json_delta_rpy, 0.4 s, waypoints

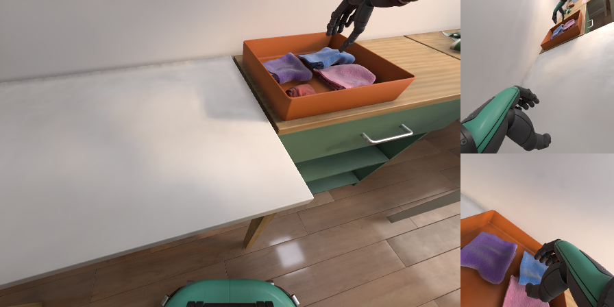R 764 -294 915, 26 6 -96, 94 22 26, 52, tips 15 14 124, 21 80 126, 4 81 125, -13 81 121, -28 83 110. L 415 470 931, 12 -9 -99, -82 55 -15, 66, tips 15 -6 124, 21 -88 125, 4 -88 125, -12 -88 121, -27 -88 110. Base. Head 0 32. Camera 245 0 1088, 60 0 -80, 0 -100 0

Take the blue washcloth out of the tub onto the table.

{"right": {"position": {"x": 23.3, "y": -58.9, "z": -21.8}, "rotation": {"roll": 1.5, "pitch": -6.0, "yaw": 0.1}, "thumb": {"thumb_x": 0.1, "thumb_y": -0.3, "thumb_z": 0.0}, "index": {"index_x": 0.0, "index_y": 0.1, "index_z": 0.0}, "middle": {"middle_x": 0.0, "middle_y": -0.2, "middle_z": 0.0}, "ring": {"ring_x": 0.0, "ring_y": -0.2, "ring_z": 0.0}, "little": {"little_x": 0.0, "little_y": -0.2, "little_z": 0.0}}, "left": {"position": {"x": 0.1, "y": 0.0, "z": -0.1}, "thumb": {"thumb_x": 0.0, "thumb_y": -0.3, "thumb_z": 0.0}, "index": {"index_x": -0.1, "index_y": -0.1, "index_z": -0.4}, "middle": {"middle_x": -0.4, "middle_y": 0.1, "middle_z": -0.2}, "little": {"little_x": -0.9, "little_y": -1.4, "little_z": 0.3}}}
